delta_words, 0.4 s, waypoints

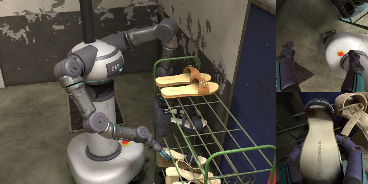R 117 1001 1232, 78 62 -6, -7 0 -100, 40, tips 0 -28 95, 8 24 97, -8 23 96. L 107 883 1492, 0 100 0, -57 0 -82, 83, tips 0 50 96, 8 -49 97, -8 -49 97. Camera 1371, -1 48 88, 100 3 0

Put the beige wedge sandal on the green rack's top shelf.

R left 152 up 5 near 7 ccw 9 tipright 1 close 14t500536483i500470487m500469487 L right 0
